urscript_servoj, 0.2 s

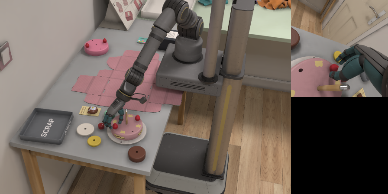R joints -80 42 -14 97 -33 8 55, 272 490 71, 0 0 -100, 65 76 0, 33, tips 13 17 105, 17 62 106, 3 62 105. Torso joints 577. Base. Camera -126 1564 1120, 19 -76 -62, -97 -25 1
servoj([-1.3969, 0.7417, -0.2389, 1.6972, -0.5842, 0.1401, 0.9571])
rq_move(151)
set_thumb([0.013, 0.017, 0.105])
set_index([0.017, 0.062, 0.106])
set_middle([0.003, 0.062, 0.105])
set_torso([0.577])
set_base([0.000, 0.000, 0.0000])

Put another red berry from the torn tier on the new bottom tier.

servoj([-1.4187, 0.7703, -0.2641, 1.6943, -0.5813, 0.1152, 0.9751])
rq_move(193)
set_thumb([0.013, 0.023, 0.105])
set_index([0.017, 0.056, 0.106])
set_middle([0.003, 0.057, 0.105])
